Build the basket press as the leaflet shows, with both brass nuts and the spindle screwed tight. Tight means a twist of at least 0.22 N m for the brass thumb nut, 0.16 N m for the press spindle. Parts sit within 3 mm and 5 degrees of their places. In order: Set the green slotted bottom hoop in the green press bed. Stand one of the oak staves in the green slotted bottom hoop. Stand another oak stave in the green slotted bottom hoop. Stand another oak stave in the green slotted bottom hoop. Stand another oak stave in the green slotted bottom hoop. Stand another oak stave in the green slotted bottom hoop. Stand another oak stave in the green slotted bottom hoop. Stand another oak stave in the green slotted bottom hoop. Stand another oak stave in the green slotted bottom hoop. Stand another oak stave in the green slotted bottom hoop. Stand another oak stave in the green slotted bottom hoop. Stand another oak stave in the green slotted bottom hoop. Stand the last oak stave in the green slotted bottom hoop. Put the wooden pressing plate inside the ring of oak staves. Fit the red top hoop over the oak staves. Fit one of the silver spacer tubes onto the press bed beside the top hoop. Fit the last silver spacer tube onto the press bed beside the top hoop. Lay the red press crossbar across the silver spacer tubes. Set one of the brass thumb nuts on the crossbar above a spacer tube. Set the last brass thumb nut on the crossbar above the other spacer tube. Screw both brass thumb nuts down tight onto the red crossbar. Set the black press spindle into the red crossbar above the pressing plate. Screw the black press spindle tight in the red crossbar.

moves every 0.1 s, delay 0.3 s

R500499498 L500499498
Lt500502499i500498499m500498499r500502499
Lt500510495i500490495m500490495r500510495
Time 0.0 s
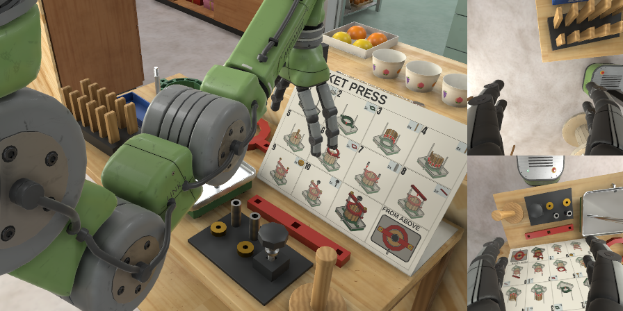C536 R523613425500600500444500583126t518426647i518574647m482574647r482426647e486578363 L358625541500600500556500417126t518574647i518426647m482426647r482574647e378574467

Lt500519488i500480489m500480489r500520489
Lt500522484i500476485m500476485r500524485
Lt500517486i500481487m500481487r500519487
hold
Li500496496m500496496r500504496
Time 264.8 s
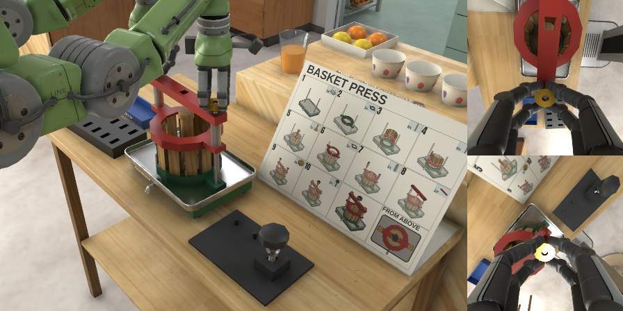C536 R489622462500600500481500402003t521492645i518511646m482508645r482491645e450576397 L455623504500600499419500441002t520508645i518489645m482491645r482510645e394578460

R500500499500554500500t498498501r500499501 L499499499500551500500t499500500i500503499m500503499r500496499
R500500499500555500500t498498501m500502501e502503502 L499500499500552500500t498501500i500503499m500502499r500497499e501500501
R500500499499555500500r500499501 L499500500500552500500i500502499m500501499r500498499
R499500499499555500500 L499500500500552500500i500502500e500498501
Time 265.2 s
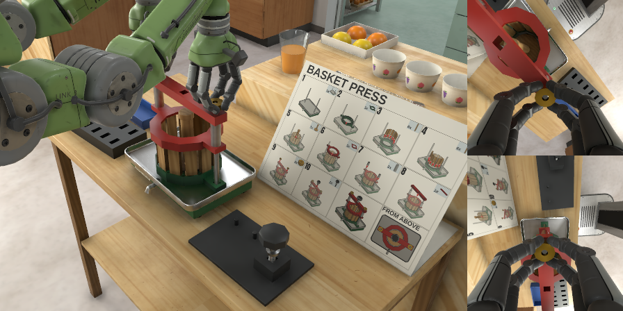C536 R489622462500600500416500446004t520491645i518511646m482508645r482491645e450580398 L455622504500600499401500514004t520508646i518488646m482490646r482511646e395581460

R500500499500555500500i500500499m500502501e501502500 L499499500500551500500t499502501i500501500m500501500r500499500
R500500498500555500500 L499499499500551500500m500501500e500499501
R499500498500555500500e500498499 L499500499500552499500
R499500498500555500500i500499500 L499500499500552499500m500501500e500500501
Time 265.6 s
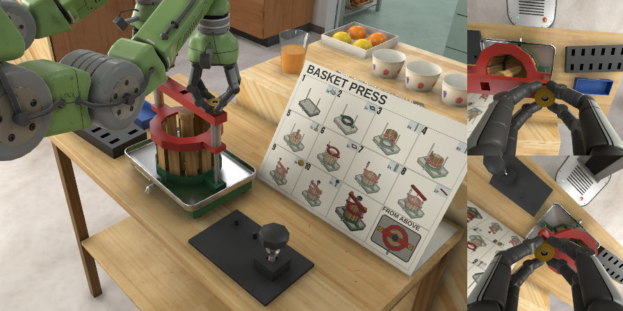C536 R489622462500600500403500525004t520490646i518511646m482509646r482491646e451582399 L455622504500600499439500579005t520509646i518488646m482489646r482511646e395581460

R498500498500555500500e501499500 L499500499500552500500r500500499
R498500498500555500500 L499500499500552500500i500501500e501498501
R498500499500554501500r500498500e501499501 L499500499500551500500r500499500
R498500499500555501500 L499500499500551499500r500500501e500500501
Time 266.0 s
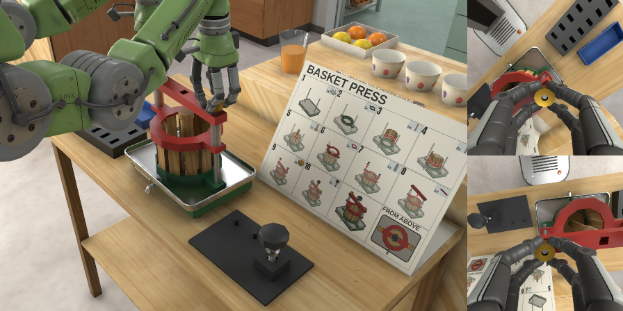C536 R489622462500600500452500588006t520490646i518512646m482509646r482491646e451582399 L455622504500600499511501599007t519510646i518487646m482489647r482511646e395581460

R498500499500555500500e501499500 L499500500500552499500
R498500499500555500500 L499500500500552499500t499501500e501500501
R498500499500555500500e501502501 L499500500500552500500e500498501
R498500499500554500500 L499500500500551500500
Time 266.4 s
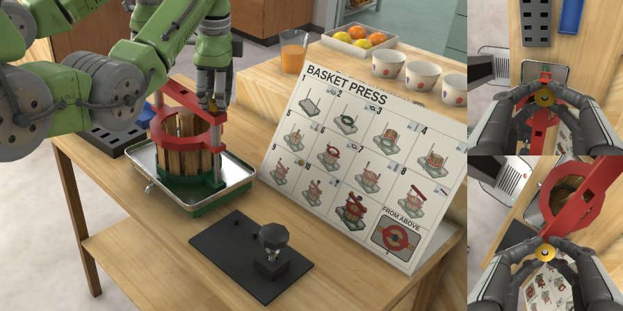C536 R489622462500600500531500595006t520490646i518512646m482510646r482490645e451582399 L455622503500600499576501564007t519510646i518487646m482489647r482511646e395581461

R499500499500555500500 L499500500500552499500
R499500499500554500500 L499500500500552499500
R499500499500542500500 L499500500500540500500
R499500499500521500500 L500500500500520500500
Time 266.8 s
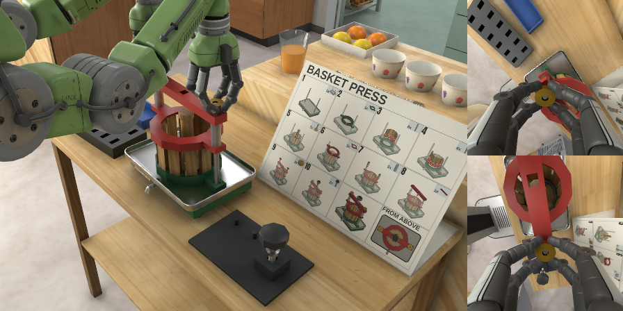C536 R489622462500600500590500543006t519490646i518512647m482510646r482490646e451583399 L455622503499600499600500493007t519511646i518487646m482489647r482511647e395581461

hold
hold
Rt499499500i500499500m500501500 Lm500499500
R499500500500498500500t499496500i500502500m500503500r500497501 L499499500500498500500t499503500i500498500m500497500r500502500
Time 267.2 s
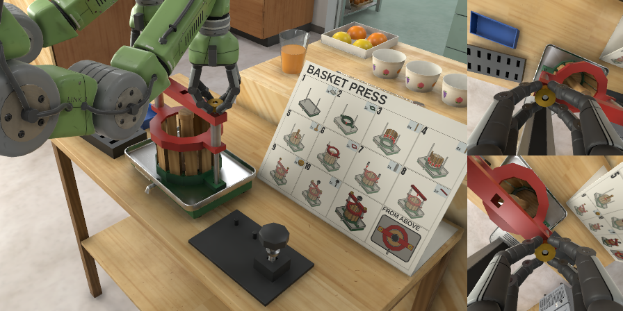C536 R489622462500600500600500495006t519490646i518512647m482510646r482489646e451586400 L455623503500600499586500448007t519511646i518488646m482490646r482512647e396587462

R499498499500494500500t499492501i500506500m500508501r500492501 L499498500500494500500t499508500i500494500m500492500r500507500
R499496499500487501500t499490501i500510500m500511501r500489501 L500496500500487500500t499510500i500491500m500489500r500510500
R499495499500470500500t500492500i500509500m500511500r500490500 L500495499501470500500t500508500i500491500m500491500r500509500
R499495499500454500500i500506500m500507500r500495500 L500495499501453500500r500507499
R499497499500446500500i500502500m500503500 L499497498500446500500i500498500r500502500
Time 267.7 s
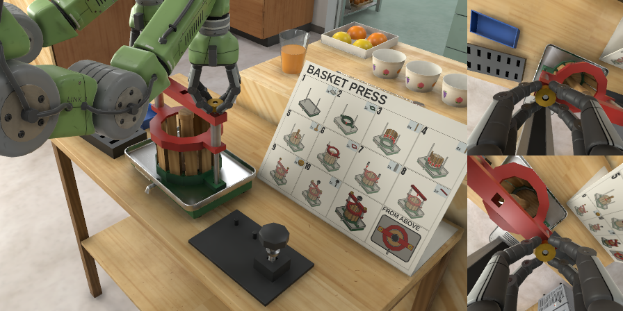C536 R489622462500600500600500499012t519486646i518514647m482512646r482487646e451586400 L455622504500600499587500451012t519514646i518486646m482487646r482513647e396586462

R500499499500445500500e500496500 L499498498500445500500e497483498
R500499499500445500500 L499499499500445500500
R500499499501445500500m500499500 L500500499500445500500
R499501499500445501500 L499501499500445500500
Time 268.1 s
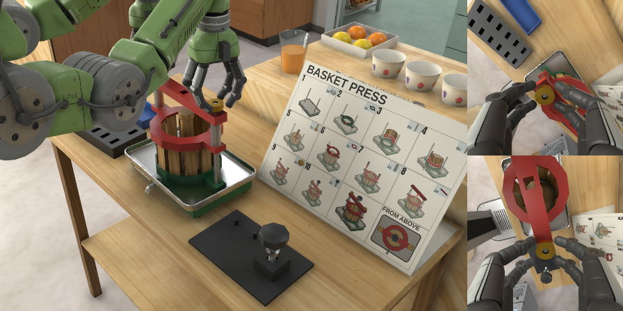C536 R489621462500600500583500555029t519478646i518522647m482523647r482478646e451583399 L455621504500600500600500510028t519522646i518478646m482478646r482523646e395582461

R499499499500445500500 L500499499500445500500
R499499499500445500500 L499499499500445501500
R499499499500444500500 L499499499500445501500
R499499499500444500500e500496500 L500499499501444500500e500493500
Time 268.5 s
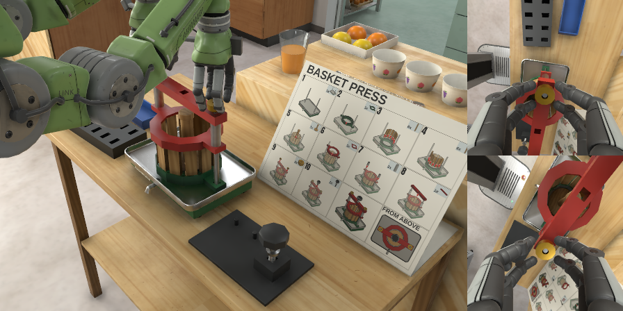C536 R489621462500600500516500599029t519478646i518522647m482522647r482478646e451580399 L455621504500600499560500580028t519522646i518478646m482478646r482522647e394576460

R500499499501445500500 L500499499501445500500
R500499499500445500500 L499499499500445500500
R499499499500445500500e500495501 L499499499500444500500e501497501
R499500499500445500500e500500501 L499499499500445500500e501501501
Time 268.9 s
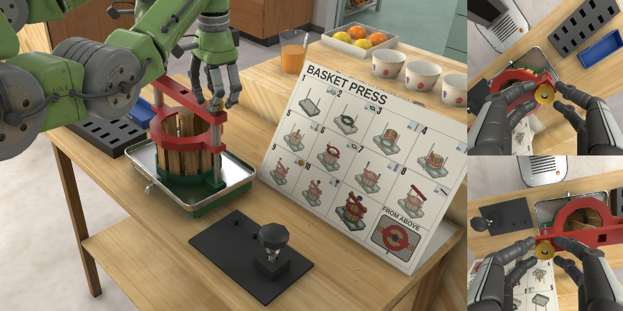C536 R489621462500600500438500579029t519478646i518522647m482522646r482478646e450577398 L455621504500600500483500598028t519522646i518478646m482478646r482522647e393572459

R499500499500444500500 L499499499500445500500e502503501
R500498499500445500500 L500499499500445500500
R499499499500445500500e500495500 L500500499500445500500e501500501
R499499499501445500500 L499500499500445500500e501503501
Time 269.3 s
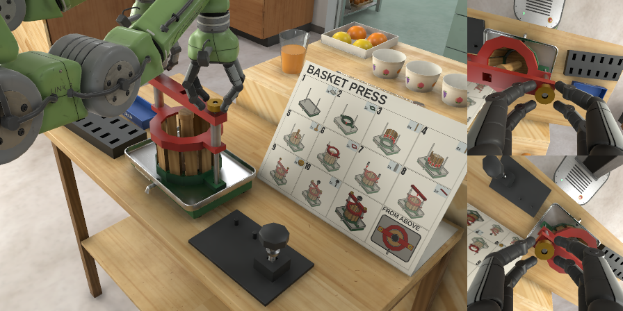C536 R489621462500600500400500508029t519478646i518522647m482522646r482478646e450576397 L455621504500600500416500554028t519522646i518478646m482478646r482522647e393571459

R499499499501445500500 L499499499500445500500
R500499499500444500500e500495499 L500498499500444500500e501499501
R499500499500444500500e501501502 L499500499500444500500e501502501
R500499499500445500500 L499499499500444500500e501502501
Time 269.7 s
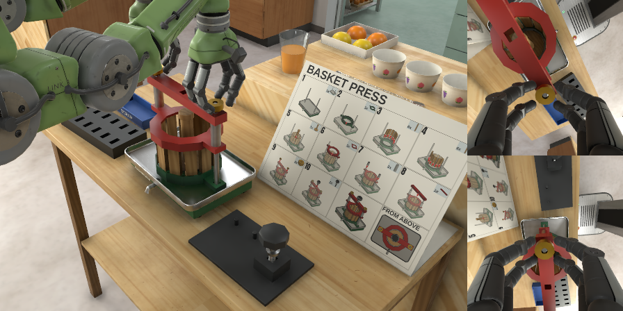C536 R489621462500600500426500432029t519478646i518522647m482522646r482478646e450573397 L455621504500600499403500475028t519522646i518478646m482478646r482522647e393571459

R500499499500445500500e500495500 L499499499500444500500e501500501
R499500499500444500500e500500501 L499500499500445500500e501499501
R499500499501445500500e501503501 L499500499500445500500e501500501
R500499499501445500500e501502500 L500498499501444500500e502502501
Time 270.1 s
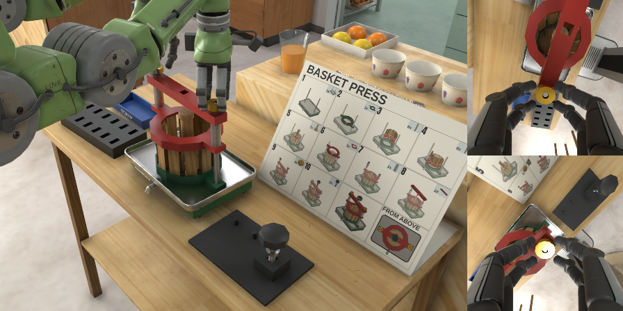C536 R489620462500600500500500400029t519478646i518522647m482522647r482478646e450571397 L455621504500600499453499412028t519522646i518478646m482478646r482522647e393571459

R500499499500445500500 L500499499500445501500
R499499499500445500500e501496501 L499499499500445500500e501495501
R499500499500448500500 L499500499500448500500e500500500
R499503499500467500500 L499503499500467500500
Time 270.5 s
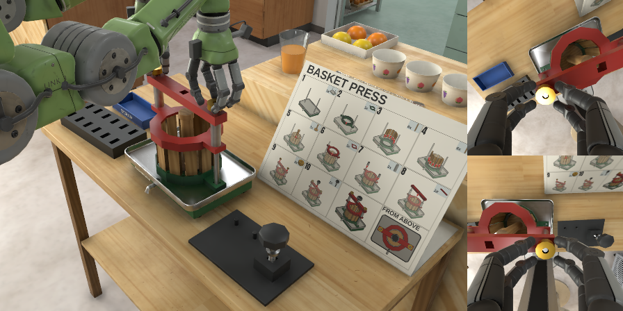C536 R489621462500600500573500432029t519478646i518522647m482522646r482478646e449571396 L455621504500600500533500406028t519522646i518478646m482478646r482522647e393571459

R499505499 L499505499
R499504499 L499504499
hold
R500500499500500500500
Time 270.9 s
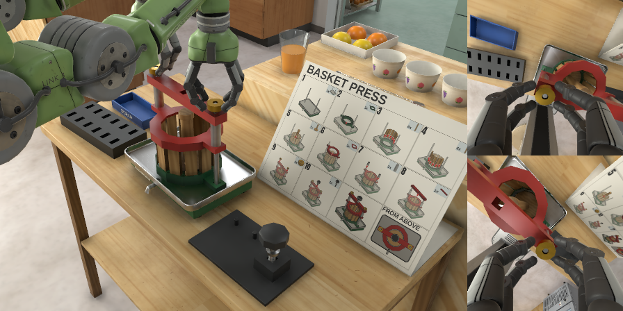C536 R489621462500600500600500494029t519478646i518522647m482522647r482478646e449569396 L455621504500600499586499448028t519522646i518478646m482478646r482522647e393570459

hold
Rt500502500i500497500m500497500r500502500 Lt500498500i500502500m500502500r500497500
Rt500508500i500492500m500495500r500508500 Lt500492500i500508500m500508500r500495500
R499499499t500510500i500495500r500505500 Lt500490500i500510500m500510500r500495500
Rt500504500i500495500m500495500r500505500 Lt500496500i500504500m500505500r500495500
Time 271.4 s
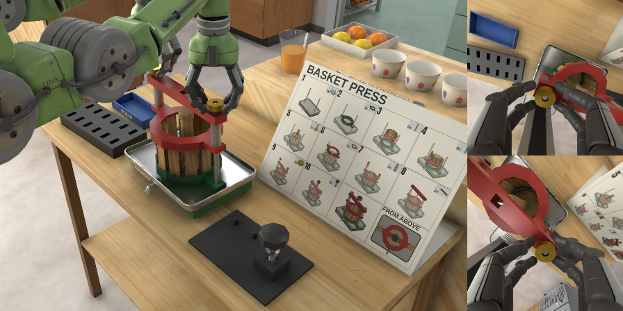C536 R489622462500600500600500496029t519478646i518522647m482522646r482478646e449570396 L455623504500600499586499449028t519522646i518478646m482478646r482522647e393571459

Rt500503500i500495500m500495500r500505500 Lt500497500i500504500r500495500
Rt499500500i500498500m500498500r500502500 Lt500497499i500505498m500507498r500494498
Rt500512495i500483493m500483493r500516493 Lt500489496i500516494m500517493r500484493
Rt500523489i500469483m500469483r500531483 Lt500484493i500523489m500525488r500477489
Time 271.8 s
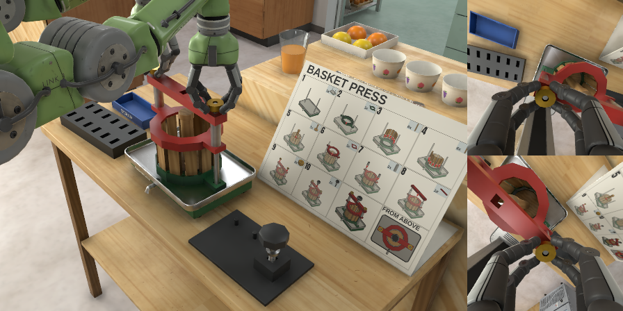C536 R489622462500600500600500496015t519486646i518517647m482517647r482484646e449570396 L455623504500600499586499449012t519514646i518486646m482484647r482517647e393571459

R499499499500501500500t500519491i500473486m500473486r500526486 L500499499501501500500m500523488r500478489
R499498499500508500500t499512495i500480490m500481491r500519491 L500498499501507500500m500520491r500481491
R499498499500517500500t499508497i500484493m500485494r500515494e501497500 L500498499500517500500t499490496i500517492m500518492r500482492e502501501
R499498499501533500500t499507497i500485493m500487494r500513494e501495501 L500498499500533500500t499491496i500516493m500516493r500484493e503508502
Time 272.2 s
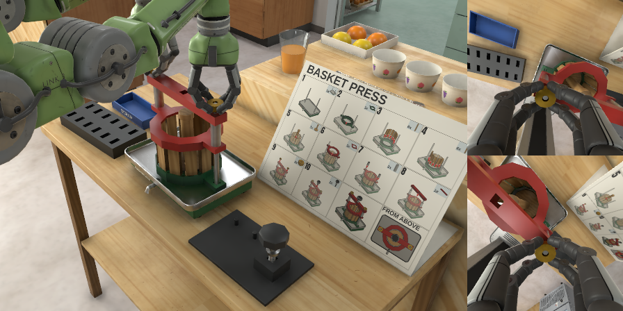C536 R489623462500600500600500496003t519492644i518511645m482510645r482491644e449570396 L455623504500600499586500449002t519509645i518491645m482489645r482512645e393571459

R499499499500547500500t498506497i500487494m500489495r500511495 L500498499500546499500t498493497i500514494m500514494r500486495
R499499499500554500500t498503499i500490497m500491497r500508497 L500498499500552499500t498495498i500510496m500511496r500489496
R499499499500555500500t499502499i500493497m500494498r500506498 L500499499500554500500t498498499i500508497m500508497r500493497
R499499499500554499500t499501500i500495498m500496499r500504499 L500499498500554500500t499499499i500505498m500505498r500494498
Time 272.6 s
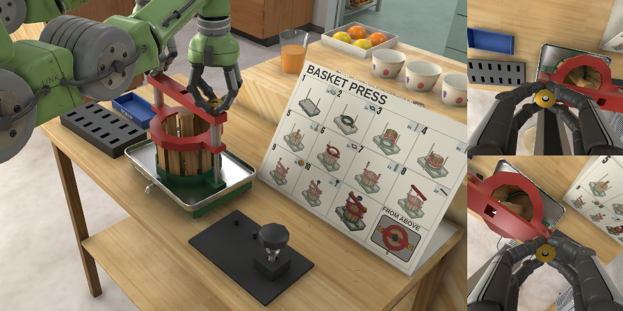C536 R489623462500600500595500469002t520493645i518510645m482510645r482491645e449569396 L455623504500600500570500428000t520507645i518491645m482491645r482511645e393572459

R499499499500555499500t499500500i500496499m500497499r500503499 L500499499500553500500t499500500i500503499m500504499r500496499
R499499499500555500500t499499500i500497499m500498499r500502499 L499499499500553500500t499500500i500502499m500503499r500497499
R499500499500555500500i500498499m500499499r500501499 L499499498500553500500t499500500m500502499r500498499
R499500499500555500500t499499500m500499500r500501500 L499500499500553500500t499501500i500501499m500502499
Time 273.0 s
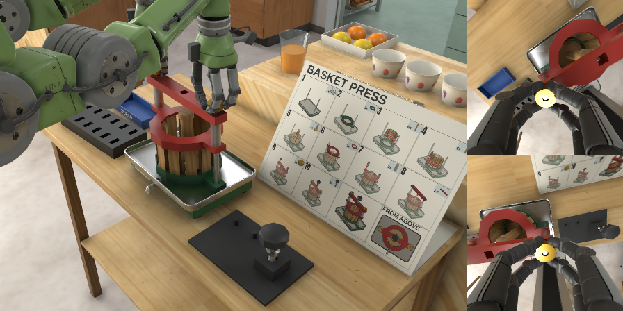C536 R489622462500600500544500410004t520492645i518511646m482511646r482490646e450573397 L455623504500600500499500400002t520509645i518490646m482490646r482512646e393576460

R499499499500554500500 L499499499499553500500i500501500m500501500r500499500
R499499499500554500500t499501500i500496499m500497499r500503499 L499499499499554500500
R499500499499555500500 L499499499500554500500t499499500i500503499m500504499r500496499
R499500499499555500500i500497499m500498499r500503499 L499500499500553499500e500502501
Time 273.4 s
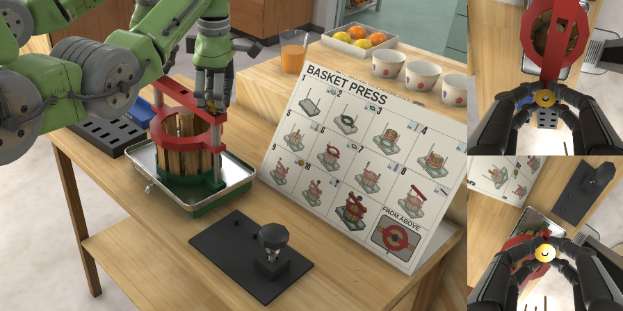C536 R489622462500600500465500407005t520491645i518512646m482511646r482489646e450577397 L455623504500600500428500430004t520509645i518490646m482489646r482512646e394579460

R499499499500554500500t499500500i500498499m500499500r500502500 L499500499500553500500m500503499r500497499
R499499499500555500500t499499500i500499499r500501500e501504502 L498499499500553500500t499500500i500502499m500502499r500498499e501500501
R499500499500555500500m500501500r500501500e501498500 L499500500500553500500i500501500m500501499r500499500
R499500499500554500500i500499500 L499500500500553500500t499501500e501498501
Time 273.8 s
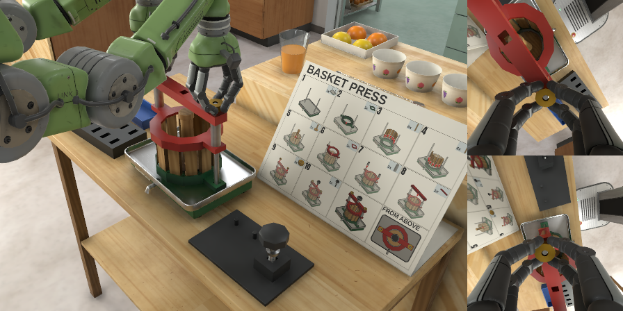C536 R489622462500600500408500461004t520491646i518511646m482511646r482489646e451581398 L455623503500600500400500503004t520510646i518490646m482490646r482512646e395581460

R499500499499554500500i500499500e501499501 L499499500500553500500i500501500m500501500
R499500499499555500500t499500500i500498499m500498499r500502499 L499500500500553500500i500501500m500501500e501498501
R499500499500555500500t499501500i500497499e501500500 L499500500500554499500
R499500499500555500500 L499500500500553499500e501498501
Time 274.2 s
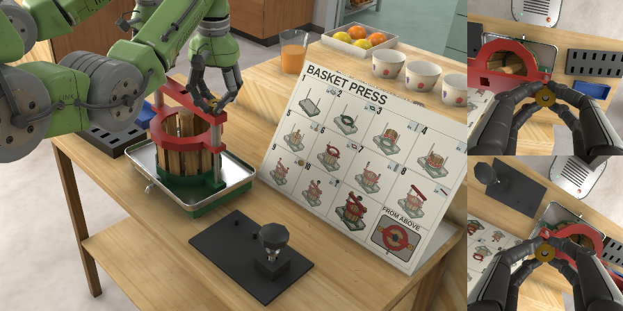C536 R489622462500600500409500541005t519490646i518511646m482511646r482489646e451583398 L455623503500600500432500573005t520510646i518489646m482489646r482512646e395582460

R499499499500554500500i500496499m500497499r500503499e501499499 L499499499500553500500
R499500499500555500500 L500500499500554500500e501499501
R499500499500555500500i500497499m500498500r500502500e501500499 L500500500500553499500
R499499499500555500500t499500500i500498499m500499500r500501500 L499499499500553499500e501500501
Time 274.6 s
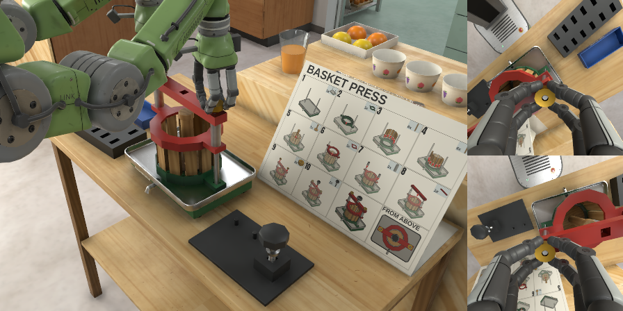C536 R489623462500600500467500594005t519490646i518511646m482511646r482489646e451583399 L455623503500600499504501600005t520510646i518488647m482488647r482512646e395581460

R499500499500555500500i500499499e500498499 L499500499500553500500
R499500499500555500500t499499500m500499500 L500500500500554500500
R499500499500555500500r500500499 L500500500500554499500
R499500499500555500500i500499500m500499500r500499500 L499500499500553499500
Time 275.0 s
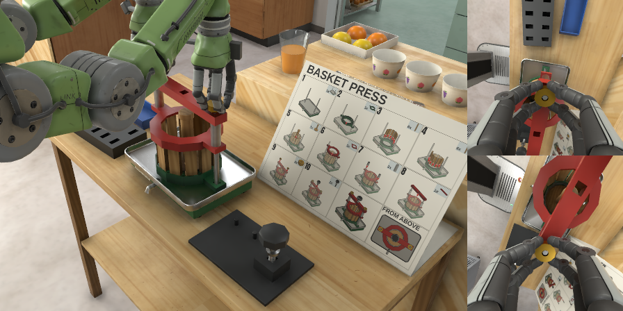C536 R489623462500600499546501589005t519490646i518512647m482512646r482489646e451583399 L455623503500600499574501567006t519510646i518489647m482488647r482512646e395582461

R499500499500551499500i500498499r500501500 L499500499500549499500
R499499499500532499500t499502499i500495498m500496498r500503499 L500500499500531500500
Rt499503499i500494498m500495498r500505499 L500500499500512500500
hold
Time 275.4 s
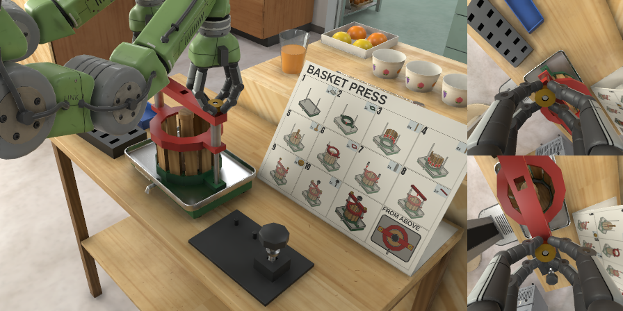C536 R489623462499600500596501527006t519490646i518512646m482512646r482489646e451585400 L455623503500600499600500494006t519510646i518489647m482488647r482512646e395585461

hold
Rr500504498
R499499499500499500500t499499500i500498499m500499499r500500499 L500499499500498500500t499503501i500498500m500499500r500502500
R499497499500495500500t499492501i500505500m500506500r500493500 L500497499500494500500t499508501i500493500m500494500r500507500
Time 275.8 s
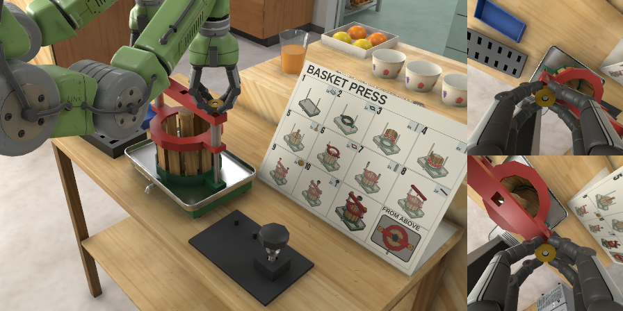C536 R489623462500600500600500499005t519490645i518512646m482511646r482490646e451586400 L455623504500600499594500466006t519510646i518489646m482488647r482512646e396586461

R499495499501487500500t499488501i500509500m500510501r500489501 L500496499500488500500t499511501i500490500m500490500r500509500
R499494499501470500500t499489501i500510500m500510501r500489501e500489499 L499495499501479500500t500509500i500491500m500491500r500509500e501498501
R499495499500454500500m500508500r500492500 L498495499501472500500i500493500m500493500r500505500
R499498499500446500500t500498500i500503500m500503500r500497500 L499497499500468500500i500497500m500497500
R499500499500445500500 L499500499500467500500i500499500m500499500
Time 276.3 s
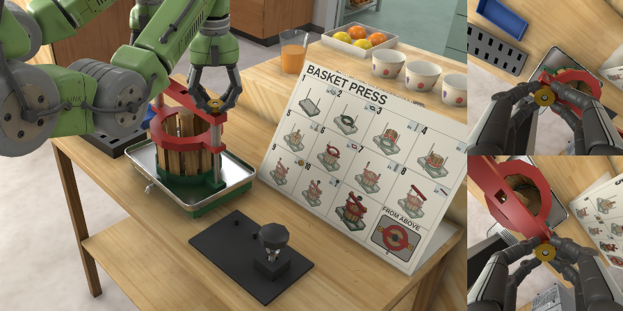C536 R489622462500600500600500508017t518483646i518516646m482516646r482484646e451586400 L455622504500600499597500474019t518518647i518483646m482483647r482517646e396585461

R500499499500445500500 L500499500500468500500i500501500m500501500
R500499499500444500500m500499500 L500499499500468500500
R500499499500445500500 L499499499500468500500
R499500499500445500500 L499499499500468500500
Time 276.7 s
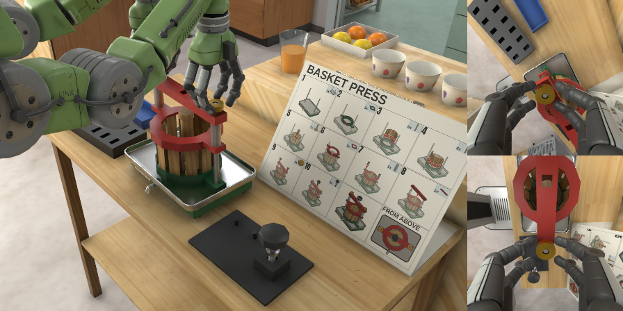C536 R489621462500600500568500574029t518477647i518522646m482523646r482477646e451581399 L455621504500600500598500519029t519522646i518477646m482477647r482522646e395583461

R499500499500445500500 L499499499500469500500
R499499499500445500500 L499499499500469500500
R499499499500445500500 L499500499500468500500
R500499499500444500500 L499500499500468500500
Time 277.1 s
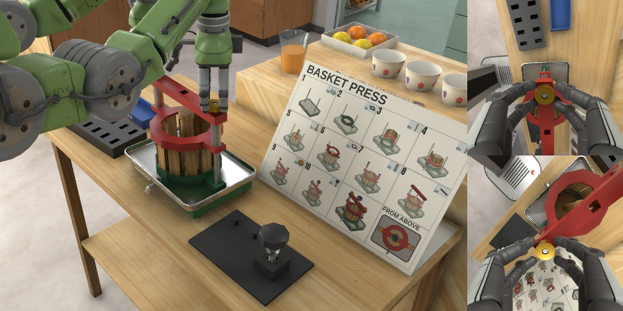C536 R489621462500600500491500600029t518477647i518522646m482522646r482478646e450577398 L455621504500600499578501562028t519522646i518478646m482478647r482522646e395580461

R500499499500444500500 L500499499500468500500
R499500499500445500500 L500499499500468500500
R499500499500445500500 L499499499500468500500
R499499499500444500500 L499499499500468501500
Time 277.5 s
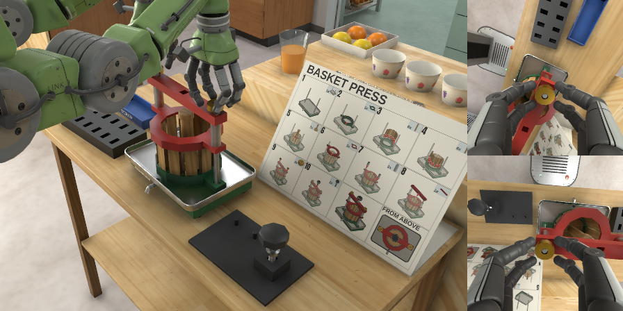C536 R489621462500600500421500561029t518477647i518522646m482522646r482478646e450574397 L455621504500600499541501591028t519522646i518478646m482478647r482522646e394578460

R500499499500445500500 L499499499500468501500
R499499499500445500500 L500499499501468500500
R500499499500445500500e501500500 L500500499500468500500
R499499499501444500500 L499499499500468500500
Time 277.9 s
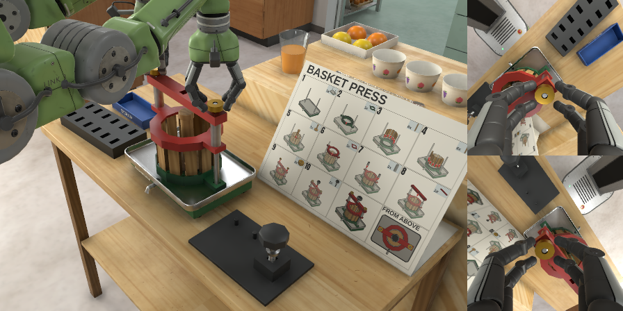C536 R489621462500600500401500483029t518477647i518522646m482522646r482478646e449570396 L455621504500600499494501600028t519522646i518478646m482478647r482522646e394575460

R499500499501444500500e501501500 L499499499500468500500
R499499499500445500500 L499499499500468500500
R500499499500445500500e501500502 L499499499500468500500e501498500
R500499499500445500500 L499500499500468500500
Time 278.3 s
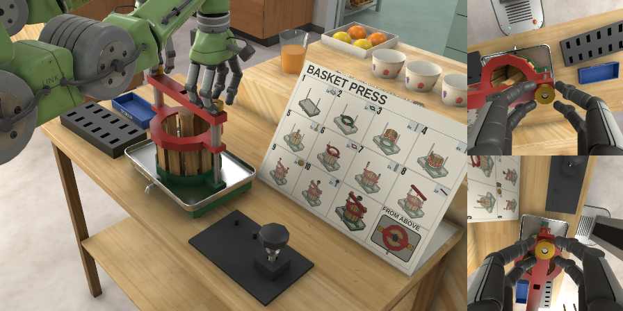C536 R489621462500600500446500416029t518477647i518522646m482522646r482478646e449569396 L455621504500600499448500586028t519522646i518478646m482478647r482522646e393572460

R499500499500445500500e501502501 L500500499500469500500e501502501
R499499499500444500500e501502501 L500499499500468500500
R499499498500444500500 L499499499500468500500e501499501
R500498499501444500500e501495500 L499498499500468500500e501501501
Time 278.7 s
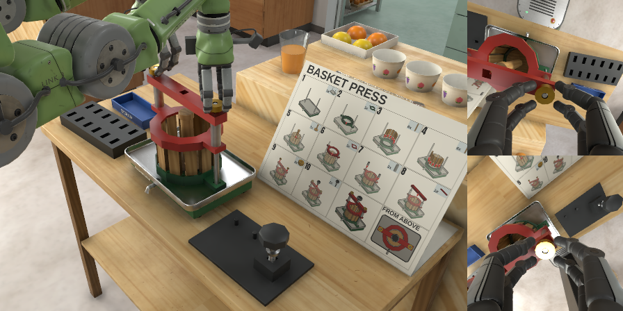C536 R489621462500600500524500403029t518477647i518522646m482522646r482478646e449568396 L455621504500600499415500552028t519522646i518478646m482478647r482522646e393571459

R499501499500445501500e501501501 L499500498500468500500
R499501499500448500500 L500500499500470500500
R500502499500467500500 L500502499500481500500
R500505499500488500500 L499505499
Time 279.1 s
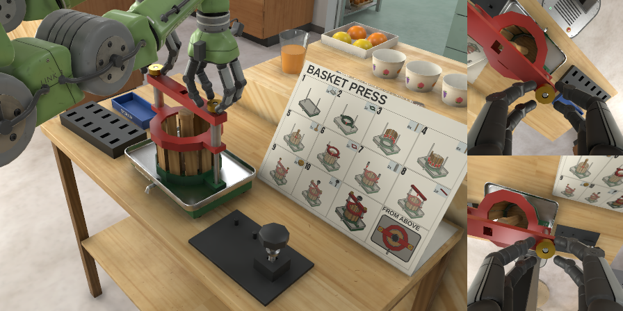C536 R489621462500600500588500453029t518477647i518522646m482522646r482478646e449567396 L455621504500600499400500507028t519522646i518478646m482478647r482522646e393571459

R499504499 L499504499
hold
hold
hold
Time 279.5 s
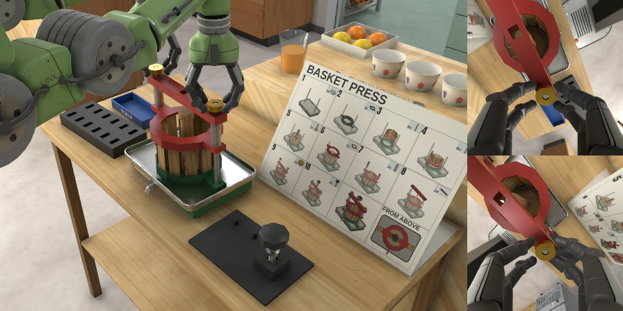C536 R489622462500600500600500501029t518477647i518522646m482522646r482478646e449567396 L455622504500600499402500478028t519522646i518478646m482478647r482522646e393570459

Rt500506500i500495500m500495500r500505500
Rt500510500i500490500m500490500r500510500
Rt500508498i500489497m500488497r500511497
Rt500501500i500499500m500499500r500501500
Rt500499500i500497500r500499500
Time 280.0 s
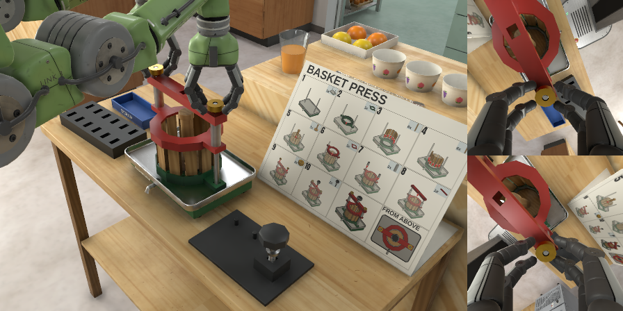C536 R489623462500600500600500501027t518479647i518521646m482521646r482479646e449568396 L455623504500600499402500478028t519522646i518478646m482478647r482522646e393570459

Rt500510496i500487495m500486494r500513495
Rt500522489i500470484m500469483r500530484
Rt500526486i500464477m500463477r500536478
R499499499500504500500t500524486i500464476m500465477r500534478
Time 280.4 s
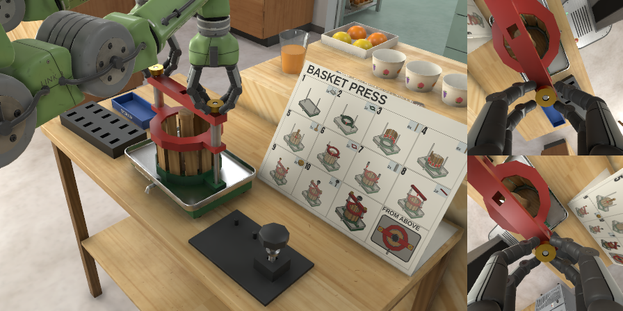C536 R489623462500600500600500501014t518485646i518515646m482515646r482485646e449568396 L455623504500600499402500478028t519522646i518478646m482478647r482522646e393570459

R499498499500512500500t499521488i500466478m500468479r500531480
R498498500500526500500t498517491i500470483m500473484r500527484
R498498500500542500500t497514493i500474486m500478487r500524487
R498498500500552500500t497511495i500477489m500481490r500520490
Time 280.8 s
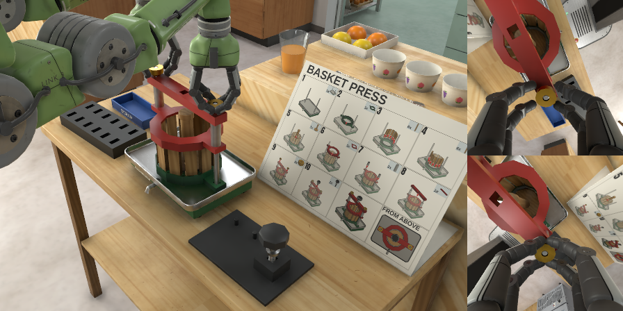C536 R489623462500600499600500496000t521494643i518509644m482506643r482493643e449568396 L455623504500600499402500478028t519522646i518478646m482478647r482522646e393570459

R498498500500556499500t498509496i500480491m500483492r500518492
R499498500500557499500t498507497i500483493m500487494r500514494
R499499500500557500500t498505498i500487495m500490496r500511496
R499499500500557500500t498503499i500490496m500494497r500507497
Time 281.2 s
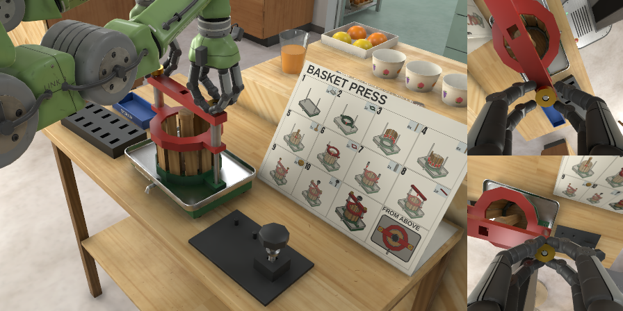C536 R489623462499600500578500438000t521494644i518510645m482506644r482492644e449571396 L455623503500600499402500478028t519522646i518478646m482478647r482522646e393570459

R499499500500557500500t498501500i500493498m500496499r500505499
R499499500500556500500t498500500i500495498m500498499r500503499
R499500500500556500500t498499500i500496499m500499500r500502500
R499500499500556500500t498498500i500497499m500501500r500501500
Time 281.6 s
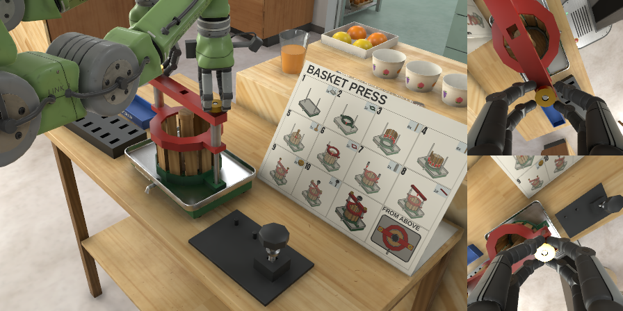C536 R489623462500600500505500400002t521493645i518510646m482507645r482492645e450575397 L455623503500600499402500478028t519522646i518478646m482478647r482522646e393570459

R499500499499556500500t498498501i500498500r500500501
R500500499499557500500m500501501
R500500499500556500500t498498501i500499500m500502501r500499500 L499500499
R500500499500556500500e501504502
